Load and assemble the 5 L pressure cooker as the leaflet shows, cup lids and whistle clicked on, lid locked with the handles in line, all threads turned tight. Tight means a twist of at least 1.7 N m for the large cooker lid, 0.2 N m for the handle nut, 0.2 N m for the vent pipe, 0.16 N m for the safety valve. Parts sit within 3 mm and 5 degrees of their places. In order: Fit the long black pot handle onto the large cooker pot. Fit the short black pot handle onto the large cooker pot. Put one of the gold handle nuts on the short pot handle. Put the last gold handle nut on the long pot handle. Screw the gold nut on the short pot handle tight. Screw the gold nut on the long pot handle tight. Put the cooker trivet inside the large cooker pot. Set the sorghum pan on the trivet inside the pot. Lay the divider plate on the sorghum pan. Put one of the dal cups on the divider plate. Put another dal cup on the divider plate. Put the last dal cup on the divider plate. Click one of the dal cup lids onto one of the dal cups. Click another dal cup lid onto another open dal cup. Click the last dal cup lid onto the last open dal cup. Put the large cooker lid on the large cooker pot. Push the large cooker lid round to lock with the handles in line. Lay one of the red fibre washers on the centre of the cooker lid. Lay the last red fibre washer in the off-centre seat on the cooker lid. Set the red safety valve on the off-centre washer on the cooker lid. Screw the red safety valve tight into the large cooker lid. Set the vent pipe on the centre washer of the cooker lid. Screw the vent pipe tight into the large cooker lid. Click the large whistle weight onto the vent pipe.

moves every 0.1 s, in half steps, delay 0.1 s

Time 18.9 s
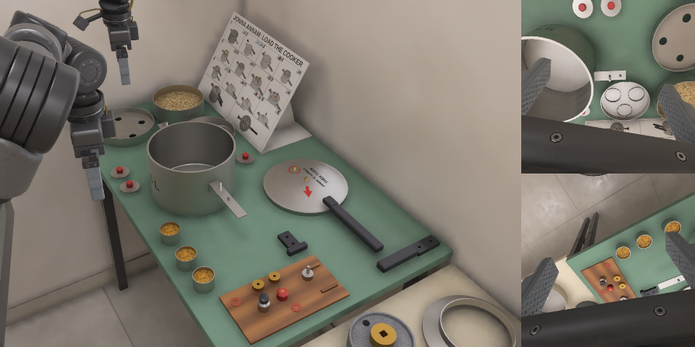C538 R433657443500600500473500596110e440577377 L422669561500600500473500596110e360591552

hold
R500494500 L500494500
R500482500e500482500 L500482500e500482500
R500464500e500464500 L500464498e500464500
R500450498e500450500 L500448498e500450498
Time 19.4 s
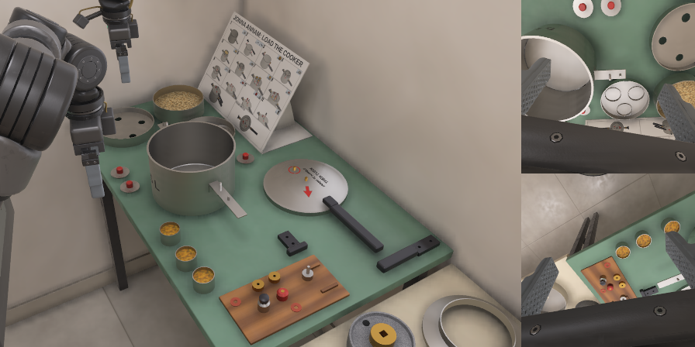C538 R433655443500600500473500596110e440576377 L422666561500600500473500596110e360590551

R500442498e495448497 L500440498e499448496
R500444498e495450497 L500444500e499450496
R500452500e498454500 L500452500e500454500
R500456500e502456502 L500456500e500454500
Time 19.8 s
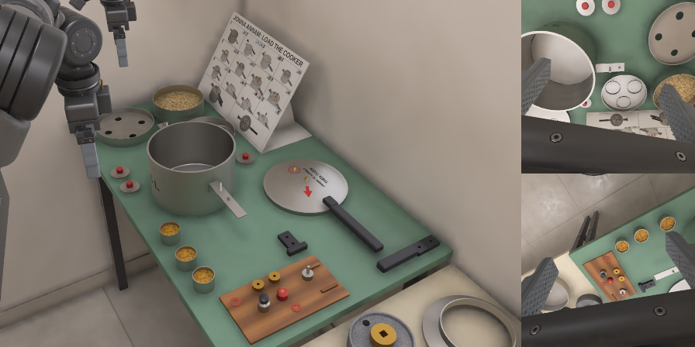C538 R433643443500600500473500596110e439564377 L422654561500600500473500596110e360578551

R500460500e504456501 L500460500e500456502
R500470500e507462503 L500470500e501464506
Le501480506
hold
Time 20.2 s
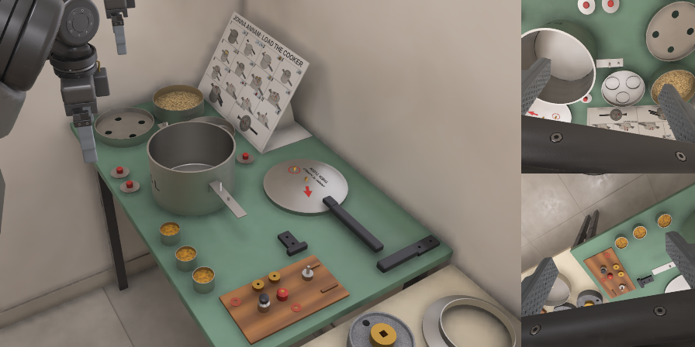C538 R433637443500600500473500596110e439557377 L422649561500600500473500596110e360572551

hold
hold
hold
hold
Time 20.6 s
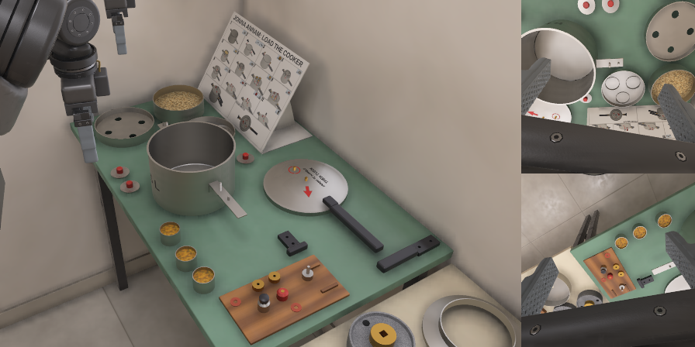C538 R433637443500600500473500596110e440557377 L422649561500600500473500596110e360571552

hold
L496500503
L491502508500496498500
L484504511497494496500
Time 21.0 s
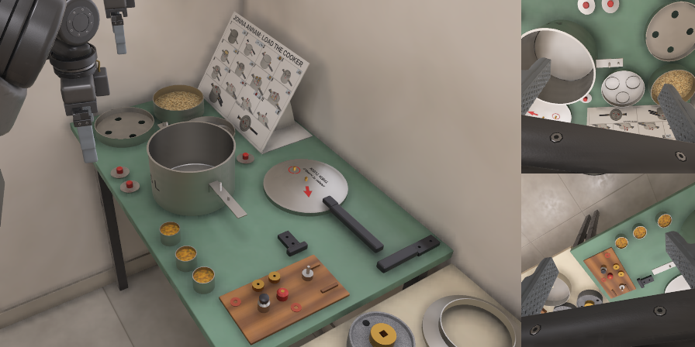C538 R433637443500600500473500596110e440557377 L422649562500600500472500596110e359571552

L476506514495492497500
L470508517495492495500e463512510
L468512517495490495500e455516511
L464516518495488493500e450522514
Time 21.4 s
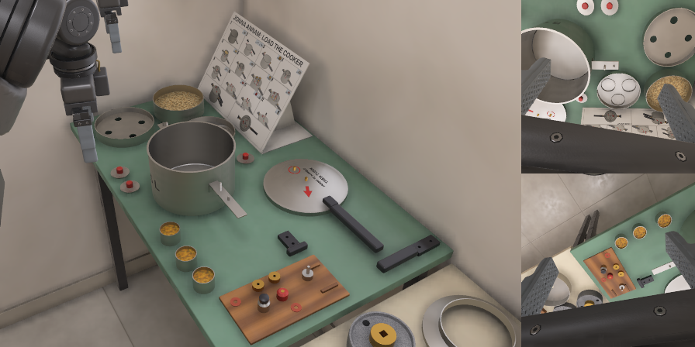C538 R433637443500600500473500596110e440557377 L416651565504600497467504594110e352574554

L462522516492488491500e444532519
L458528517489488492500e440538520
L460536513487488492500e441548524
L461542509486488490500e441556524
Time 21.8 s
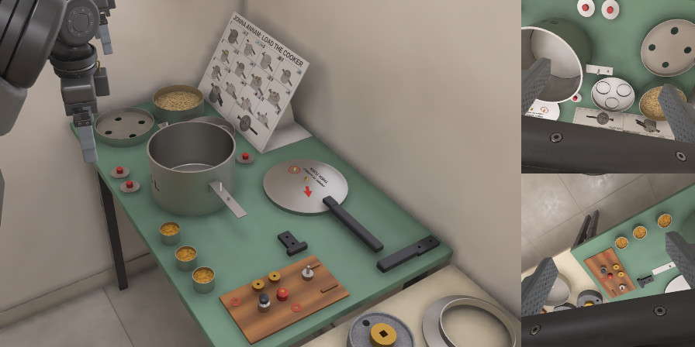C538 R433637443500600500473500596110e440557377 L410655568509599492460511591110e343579557

L466548502484490490500e441564526
L472556492482490491500e446570527
L479562483480492489500
L490568473480496489500
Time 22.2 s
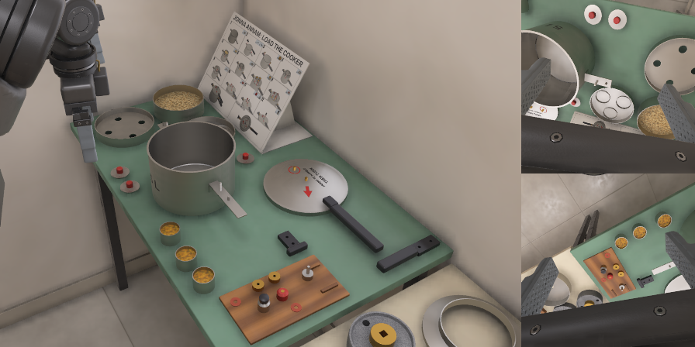C538 R433637443500600500473500596110e440557377 L403665568517597481455524586110e332591563

L500570464478500489500e472590529
L511568454478504489500e485594529
L523566443476506490500e499600531
L534562434478510489500e515596528
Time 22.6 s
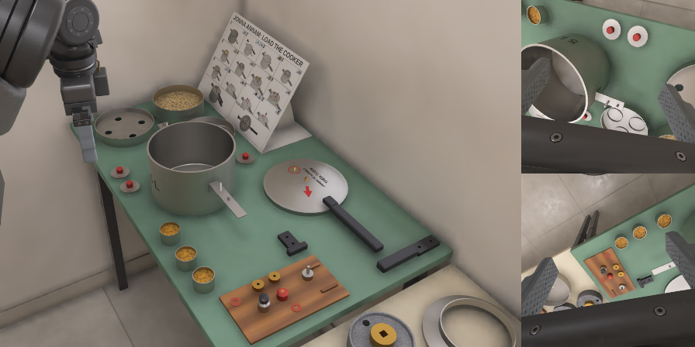C538 R433637443500600500473500596110e440557377 L404678560524591467458540581110e326609568

L544558422478516491500e530598532
L551550415482520491500e547588527
L554540410484522490500e557578525
L555532406487526492500
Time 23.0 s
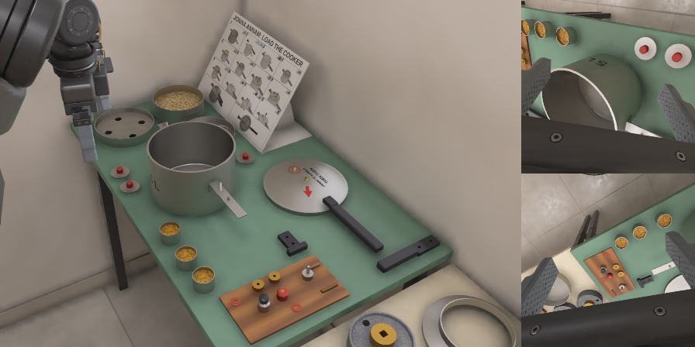C538 R433637443500600500473500596110e440557377 L412689545525584452470554579110e331628574

L557522401490530491500
L552516400495532493500e590544516
L549508403499532492500e595526513
L543500408503534493500e600508506
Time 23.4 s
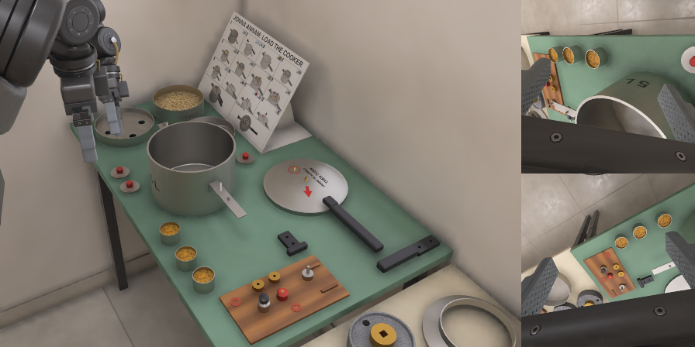C538 R433637443500600500473500596110e440556377 L423694526518580443488559580110e346640578

L537498415505534495500e602492501
L530494422510534496500e602480493
L523492433515532495500e598464494
L515492445519532495500e591452487
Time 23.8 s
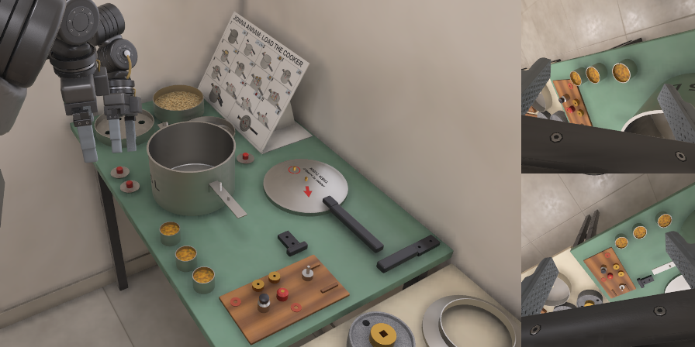C538 R433637443500600500473500596110e440557377 L430693508507583445512554583110e371638577

L511490458522530496500e586442482
L507490466522528496500e577440477
L504490477524524498500e569432474
L502490488526522498500e558424472
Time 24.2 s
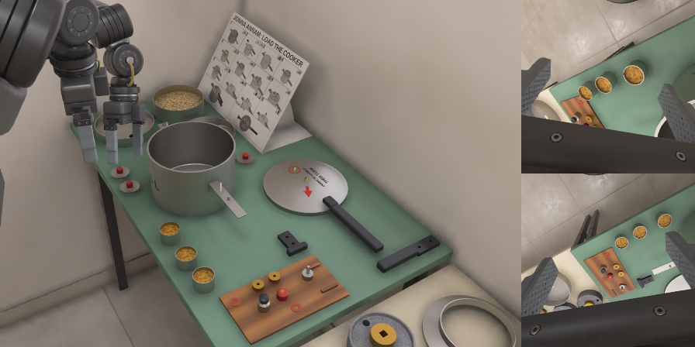C538 R433637443500600500473500596110e440557377 L432692502500590456527543586110e384629574

L502488500528520497500e551422467
L499488506528516495500e541426465
L498488512528514495500e533426464
L499488516526512498500e527428465
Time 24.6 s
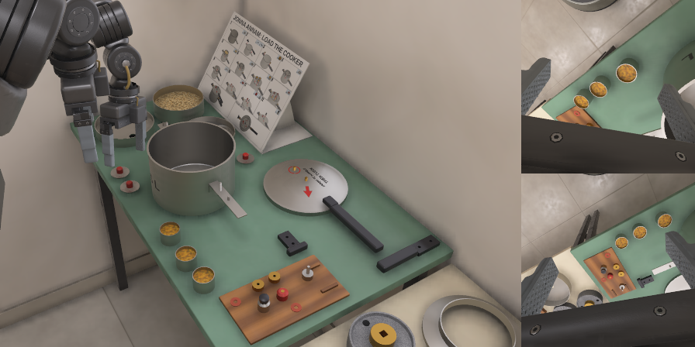C538 R433637443500600500473500596110e440557377 L432690502498596473539526588110e394615568

L497486521524510498500e520434464
L500486522522506498500e515440467
L499486520520504497500e510448472
L497488519518504497500e508456474
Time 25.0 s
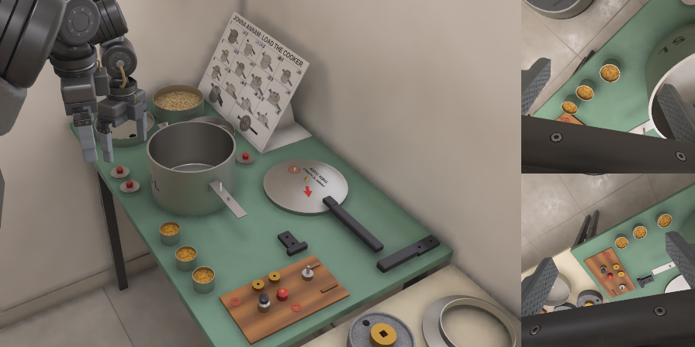C538 R433637443500600500473500596110e440557377 L432687506499599489544511589110e398601562

L497488517516504497500e504462477
L498490514512502500500e503470481
L500492512508502501500e502478486
hold
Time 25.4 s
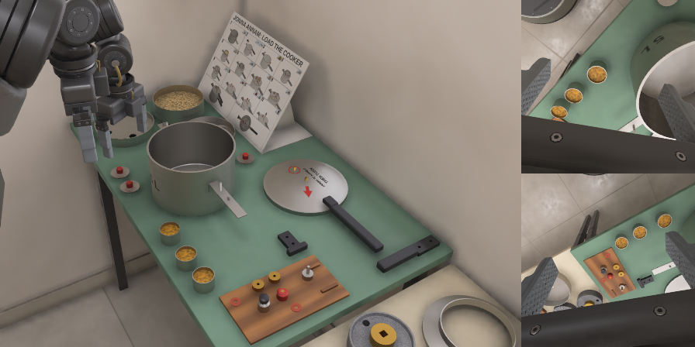C538 R433637443500600500473500596110e440557377 L431685509500600499547501588110e399593557

L501498504502500500500
hold
hold
hold
B502500502
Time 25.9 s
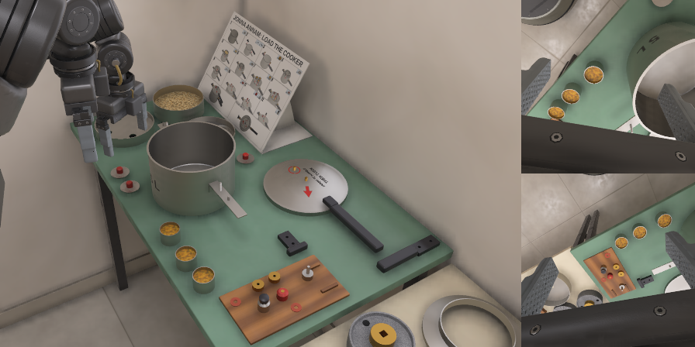C538 R433637443500600500473500596110e440557377 L431685510500600500547500588110e399592557

B510500511
B523501527
L503502504 B536501543
R510504509 L505506507 B547502555
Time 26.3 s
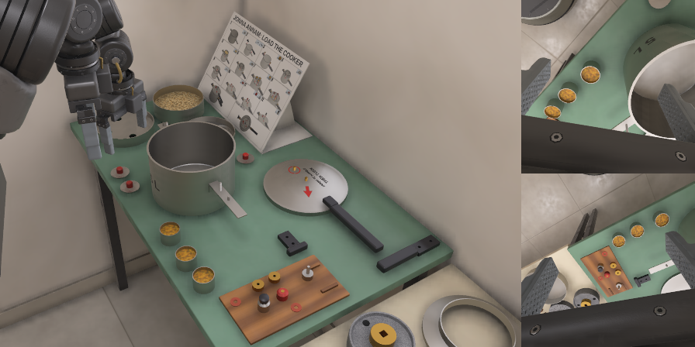C538 R435636446500600500470500595110e445557381 L431684512500600500544500590110e398592559

B557503564
R503502506 B562504572
B564504573
L496498501 B563504573
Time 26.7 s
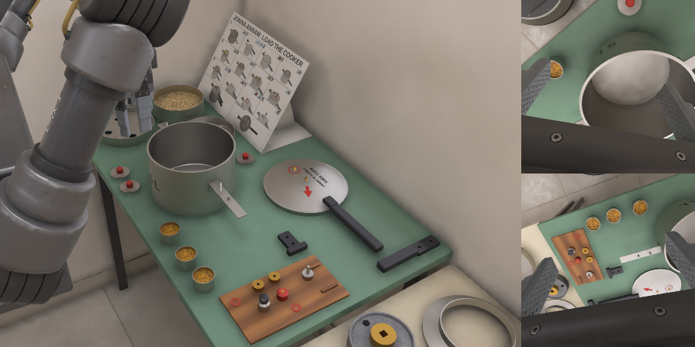C538 R451637468500600500453500588110e471557405 L434685533500600500527500596110e392592572

B559504568
L498500500 B552503560
B542502548
B531502535
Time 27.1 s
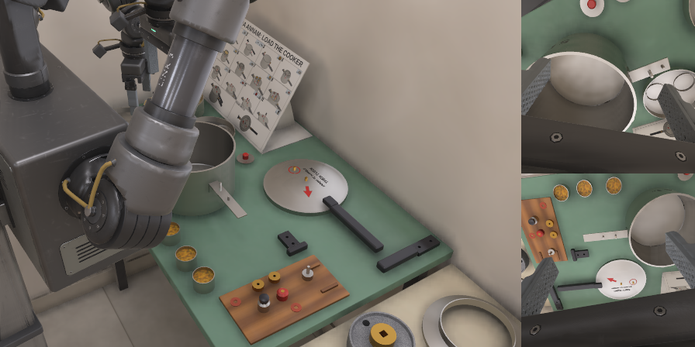C538 R462637495500600500436500577110e494557437 L433685555500600499507501600110e383592584

B516501519
L497496492502500500500
R496496488 L499496492
hold
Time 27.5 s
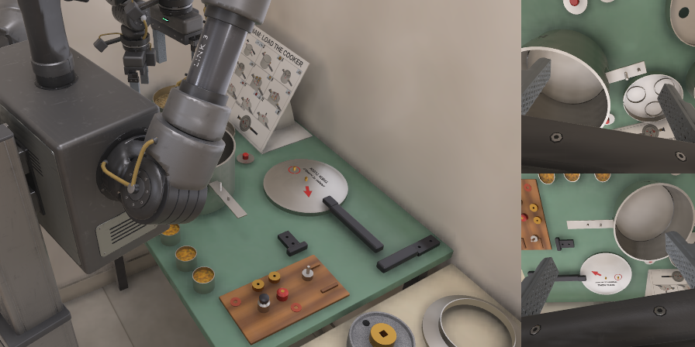C538 R464637505500600499431500573110e500557449 L431685563500600499500501600110e380592588

L502500500
hold
hold
hold
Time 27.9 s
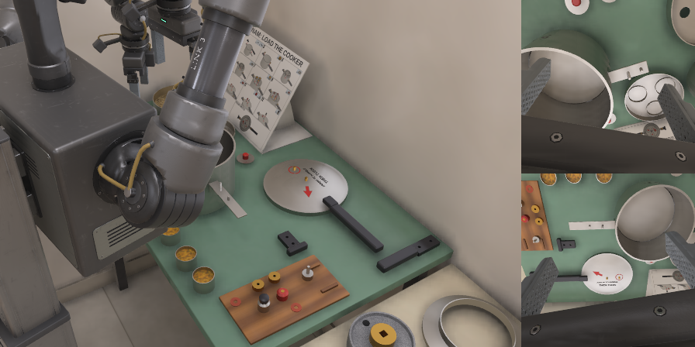C538 R464637503500600500431500573110e500557448 L431685562500600500500500600110e381592588

hold
hold
hold
hold
